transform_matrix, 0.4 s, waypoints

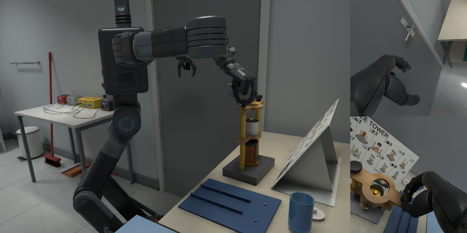R 401 -264 313, 2 1 -100, 69 -73 0, 20, tips 15 28 124, 24 63 125, 6 63 125, -10 43 56, -22 42 51. L 324 427 344, 0 0 -100, -100 -10 0, 70, tips 15 -4 124, 24 -89 126, 6 -90 126, -10 -40 66, -22 -39 59. Base. Camera 41 -1089 503, 12 96 -27, 99 -14 -5
right matrix: 0.725 0.688 0.016 0.401 0.688 -0.726 0.013 -0.264 0.021 0.001 -1.000 0.313; gripper: 0.020; thumb: 0.015 0.028 0.124; index: 0.024 0.063 0.125; middle: 0.006 0.063 0.125; ring: -0.010 0.043 0.056; little: -0.022 0.042 0.051
left matrix: 0.100 -0.995 0.003 0.324 -0.995 -0.100 -0.002 0.427 0.002 -0.003 -1.000 0.344; gripper: 0.070; thumb: 0.015 -0.004 0.124; index: 0.024 -0.089 0.126; middle: 0.006 -0.090 0.126; ring: -0.010 -0.040 0.066; little: -0.022 -0.039 0.059
base: 0.000 0.000 0.000

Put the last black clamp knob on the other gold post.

right matrix: 0.755 0.655 0.016 0.401 0.655 -0.755 0.012 -0.265 0.020 0.002 -1.000 0.309; gripper: 0.006; thumb: 0.016 0.041 0.120; index: 0.022 0.055 0.123; middle: 0.006 0.057 0.123; little: -0.022 0.042 0.050
left matrix: 0.100 -0.995 0.002 0.324 -0.995 -0.100 -0.002 0.427 0.002 -0.002 -1.000 0.344; gripper: 0.071; ring: -0.010 -0.040 0.065; little: -0.021 -0.039 0.059
